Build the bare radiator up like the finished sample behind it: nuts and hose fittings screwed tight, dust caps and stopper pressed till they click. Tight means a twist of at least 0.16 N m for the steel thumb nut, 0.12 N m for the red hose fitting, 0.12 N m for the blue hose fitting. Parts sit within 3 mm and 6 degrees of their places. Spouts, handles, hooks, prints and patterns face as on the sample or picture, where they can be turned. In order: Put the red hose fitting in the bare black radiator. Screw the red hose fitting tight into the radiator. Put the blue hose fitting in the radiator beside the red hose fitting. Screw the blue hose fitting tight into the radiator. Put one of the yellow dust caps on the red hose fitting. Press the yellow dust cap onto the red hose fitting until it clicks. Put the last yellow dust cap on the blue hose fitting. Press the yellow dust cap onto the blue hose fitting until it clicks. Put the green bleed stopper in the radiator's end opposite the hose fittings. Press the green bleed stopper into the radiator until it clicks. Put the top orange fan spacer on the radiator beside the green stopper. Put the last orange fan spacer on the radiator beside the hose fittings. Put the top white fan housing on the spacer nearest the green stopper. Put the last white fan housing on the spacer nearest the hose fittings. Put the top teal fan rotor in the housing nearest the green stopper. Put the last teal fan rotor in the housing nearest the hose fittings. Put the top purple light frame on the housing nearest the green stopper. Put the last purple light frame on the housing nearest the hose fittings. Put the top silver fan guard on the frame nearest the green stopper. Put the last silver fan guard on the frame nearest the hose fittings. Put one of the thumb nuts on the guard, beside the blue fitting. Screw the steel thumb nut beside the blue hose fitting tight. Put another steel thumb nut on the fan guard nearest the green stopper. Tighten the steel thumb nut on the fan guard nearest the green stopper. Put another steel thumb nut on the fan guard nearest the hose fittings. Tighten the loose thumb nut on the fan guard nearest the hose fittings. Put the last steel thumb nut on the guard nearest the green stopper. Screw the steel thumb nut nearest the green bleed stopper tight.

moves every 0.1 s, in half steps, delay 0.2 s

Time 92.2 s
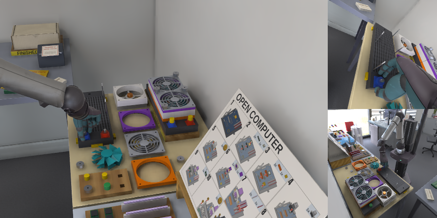C533 R439699518500600500510500599034t515522624i524571625m507571625r490540566l478539559e377596456

hold
Rt500501500i500499500m500498500
Rt500512500i500488500m500488500
R499500498501506502500i500488500m500488500
R499500498501524502500t500511500i500491500m500492500
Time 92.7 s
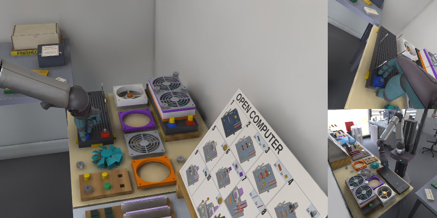C533 R439699518500600500503500600033t515523624i523571625m507571625r490540566l478539559e379597455

R499500498500550500500t501501499i500498499m500499499
R499500498500578500500t502506498i499497498m499497498r500500499l501500499
R499500498500596500500t502510497i499495498m499495497r500500497l501500497
R498500497502590499500t502512496i499494498m499494497
